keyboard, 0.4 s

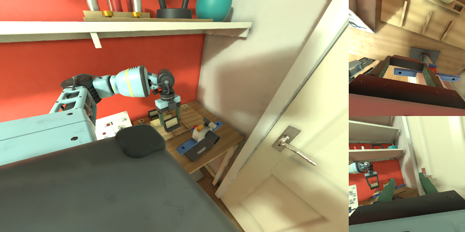R 367 356 -15, 5 -36 93, 100 1 -5, 62. L -21 387 454, 8 99 -8, 83 -2 56, 81. Base. Head 51 39. Camera 618, 0 63 78, 100 0 0

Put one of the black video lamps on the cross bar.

L> d52 r14 s76 i9 q2 j8 x10
